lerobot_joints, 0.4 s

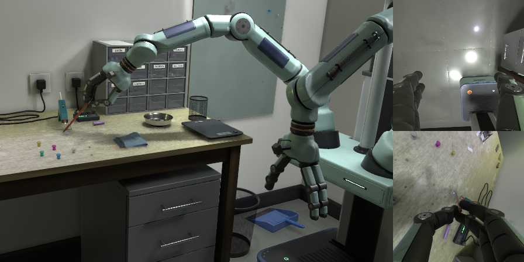R joints 5 42 -16 64 -47 37 48, 840 -554 127, 55 -40 -73, 40 -64 65, 0, tips 0 -8 176, 15 10 177, -15 3 175. L joints -20 30 -21 102 -28 60 83, 580 235 34, 0 0 -100, 0 -100 0, 152, tips 0 92 177, 15 -91 178, -15 -91 178. Torso joints 316. Camera 1405 999 532, -53 -80 -29, -84 54 6
{"right_j1.pos": 4.9, "right_j2.pos": 41.9, "right_j3.pos": -16.5, "right_j4.pos": 63.9, "right_j5.pos": -47.2, "right_j6.pos": 37.4, "right_j7.pos": 48.1, "right_grip.pos": 0, "right_thumb_x.pos": 0.0, "right_thumb_y.pos": -8.2, "right_thumb_z.pos": 176.0, "right_index_x.pos": 15.2, "right_index_y.pos": 10.3, "right_index_z.pos": 177.3, "right_middle_x.pos": -15.2, "right_middle_y.pos": 2.7, "right_middle_z.pos": 175.1, "left_j1.pos": -19.9, "left_j2.pos": 30.2, "left_j3.pos": -21.0, "left_j4.pos": 101.6, "left_j5.pos": -28.5, "left_j6.pos": 59.7, "left_j7.pos": 83.3, "left_grip.pos": 100, "left_thumb_x.pos": 0.0, "left_thumb_y.pos": 92.0, "left_thumb_z.pos": 176.6, "left_index_x.pos": 15.2, "left_index_y.pos": -90.6, "left_index_z.pos": 178.0, "left_middle_x.pos": -15.2, "left_middle_y.pos": -90.6, "left_middle_z.pos": 178.0, "t1.pos": 316.3}

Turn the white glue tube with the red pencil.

{"right_j1.pos": 3.6, "right_j2.pos": 39.9, "right_j3.pos": -17.9, "right_j4.pos": 68.4, "right_j5.pos": -48.0, "right_j6.pos": 34.4, "right_j7.pos": 50.9, "right_grip.pos": 0, "right_thumb_x.pos": 0.0, "right_thumb_y.pos": 5.7, "right_thumb_z.pos": 169.4, "right_index_x.pos": 15.2, "right_index_y.pos": -10.2, "right_index_z.pos": 166.7, "right_middle_x.pos": -15.2, "right_middle_y.pos": -4.4, "right_middle_z.pos": 171.7, "left_j1.pos": -19.9, "left_j2.pos": 30.2, "left_j3.pos": -21.0, "left_j4.pos": 101.6, "left_j5.pos": -28.5, "left_j6.pos": 59.7, "left_j7.pos": 83.3, "left_grip.pos": 100, "left_thumb_x.pos": 0.0, "left_thumb_y.pos": 92.0, "left_thumb_z.pos": 176.6, "left_index_x.pos": 15.2, "left_index_y.pos": -90.6, "left_index_z.pos": 178.0, "left_middle_x.pos": -15.2, "left_middle_y.pos": -90.6, "left_middle_z.pos": 178.0, "t1.pos": 316.3}
